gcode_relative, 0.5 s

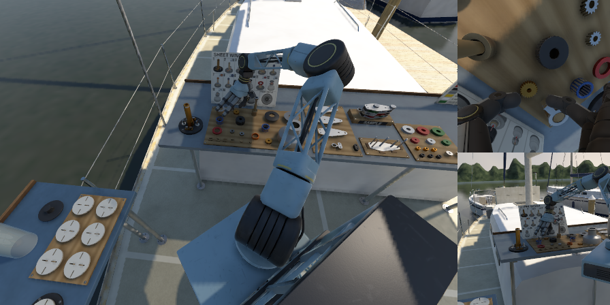R 723 -380 38, 4 22 -98, -11 97 21, 42, tips 0 -34 158, 30 125 157, 0 31 160, -30 124 157. Base. Camera 2 161 770, 50 -34 -79, -56 -83 0

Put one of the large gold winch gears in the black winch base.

G91 G1 X-0.4 Y-2.4 Z-5.3 A0.0 B0.1 C-0.2 S42.4
